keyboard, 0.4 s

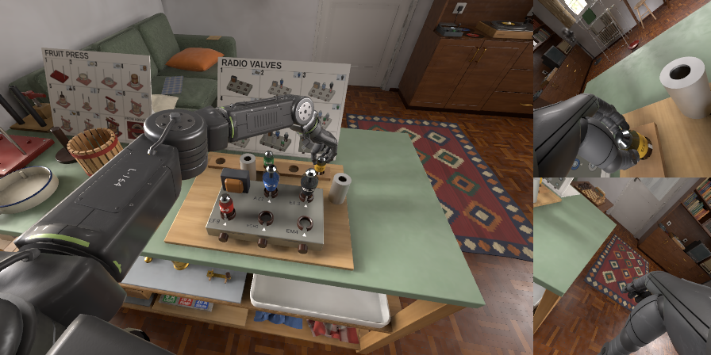R 519 351 52, 0 100 0, 33 0 95, 81, tips 13 -10 103, 18 89 104, 3 90 105, -11 90 102, -24 88 86. L 164 463 518, 0 100 0, -96 0 -28, 26, tips 13 -18 104, 18 -57 105, 4 -56 106, -10 -54 102, -23 -54 92. Base. Head 19 46. Camera 535, 0 72 69, 100 0 0

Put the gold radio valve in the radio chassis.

L> r8 x18 thumb 1 -15 -6 index -1 12 -4 middle 0 7 -2 ring 0 2 0 little 0 2 0
